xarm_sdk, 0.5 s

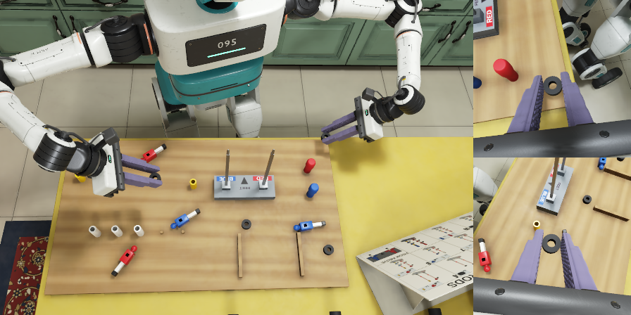R 374 -257 229, 5 61 -79, 100 -9 0, 27. L 337 265 92, -21 -58 -79, -94 34 0, 27. Base. Camera 766 -221 1103, -39 18 -90, 32 95 5
right.set_servo_cartesian([373.7, -256.6, 229.2, 179.8, -37.7, 85.2])
right.set_gripper_position(178)
left.set_servo_cartesian([337.3, 265.3, 91.8, 180.0, -38.1, -109.8])
left.set_gripper_position(177)
base.move(0.0, 0.0, 0.0)

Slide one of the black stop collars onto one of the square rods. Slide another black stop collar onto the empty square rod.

right.set_servo_cartesian([377.8, -143.6, 290.6, 179.9, -38.1, 85.2])
right.set_gripper_position(0)
left.set_servo_cartesian([337.2, 265.5, 91.5, 180.0, -38.1, -109.8])
left.set_gripper_position(7)
